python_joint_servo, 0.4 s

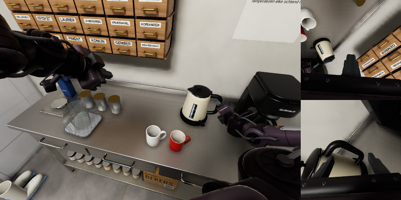R joints 63 116 -115 119 26 -41 -39, 350 -639 175, 63 -65 -42, -73 -30 -62, 82. L joints 135 21 -112 103 -32 9 -90, 530 -121 454, 46 -61 -64, 84 6 54, 0. Torso joints 867. Camera 126 -46 685, 64 -38 -67, -51 -86 0
right.servo_j([1.094, 2.027, -2.003, 2.070, 0.449, -0.721, -0.674])
right.gripper.move(0.082)
left.servo_j([2.364, 0.369, -1.950, 1.803, -0.562, 0.155, -1.563])
left.gripper.move(0.000)
torso.move(0.867)

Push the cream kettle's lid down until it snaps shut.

right.servo_j([1.110, 2.128, -1.914, 2.148, 0.256, -0.705, -0.606])
left.servo_j([2.363, 0.367, -1.950, 1.801, -0.562, 0.156, -1.563])
